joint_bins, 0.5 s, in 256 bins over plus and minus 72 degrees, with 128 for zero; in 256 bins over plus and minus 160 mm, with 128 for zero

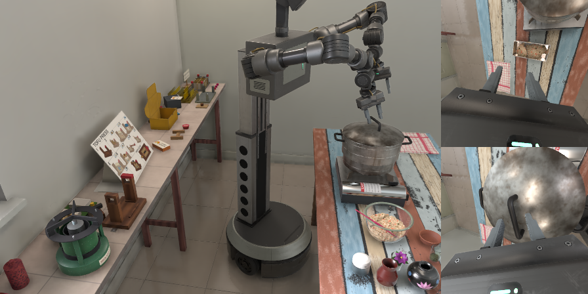R joints 108 -1 -114 97 -56 -3 50, 541 43 1111, 29 18 -94, -62 -71 -33, 45. L joints 122 44 -123 132 -68 -10 -81, 480 307 1150, 34 4 -94, -91 -26 -34, 50. Torso joints 877. Base. Camera 1014 -1560 1794, -59 66 -46, 76 65 -4

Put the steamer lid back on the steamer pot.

145 135 137 141 122 141 136 104 128 128 128 127 128 129 127 116 127 128 128 128
